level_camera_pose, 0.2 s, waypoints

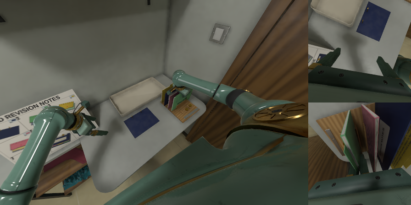R 208 542 523, 32 92 24, -61 1 79, 5. L -292 495 255, 27 90 34, 75 2 -66, 110. Base. Head -31 50. Camera 681, 0 77 64, 100 0 0
R552635381532592524439501579005 L427624314527590534575502434110 B500500500 E500500

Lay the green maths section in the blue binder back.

R552626381532592524439501579000
